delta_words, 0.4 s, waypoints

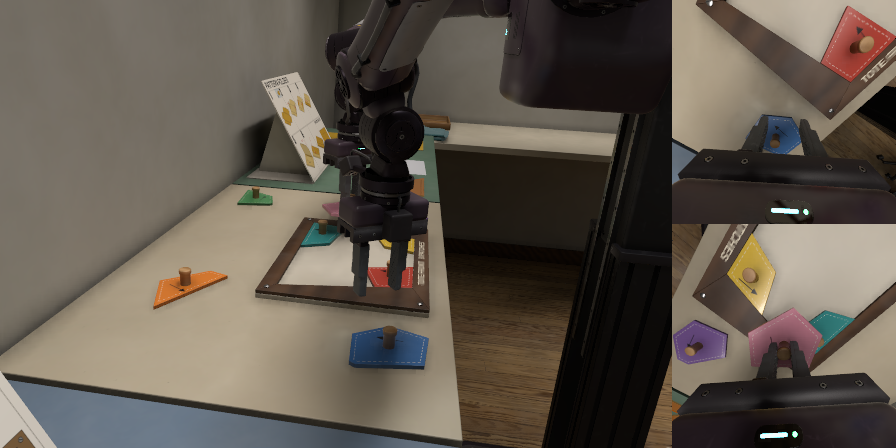R 44 305 1012, 0 100 0, -79 0 -61, 17. L 72 315 655, 0 100 1, 90 0 43, 44. Base. Camera 384, 2 33 94, 100 -5 0

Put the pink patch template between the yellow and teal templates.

R right 13 down 2 near 46 ccw 33 close 17 L right 14 down 9 near 54 ccw 13 B500500500
